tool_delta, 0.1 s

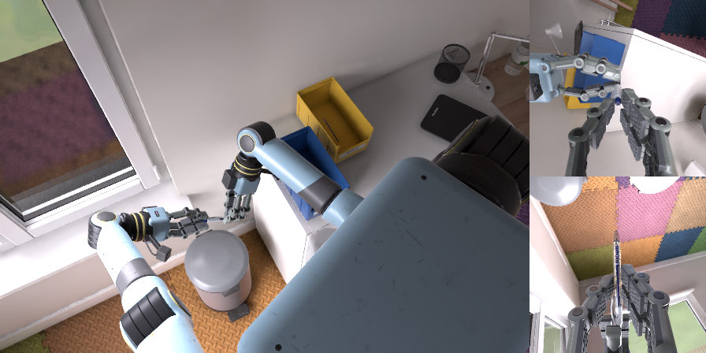R -100 1043 453, -30 85 -44, 47 -26 -84, 8. L -163 1016 435, 82 47 32, -31 85 -43, 8. Camera 1171, -1 88 48, 100 2 0

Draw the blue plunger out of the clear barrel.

R500500500500500500492 L500500500500500500492
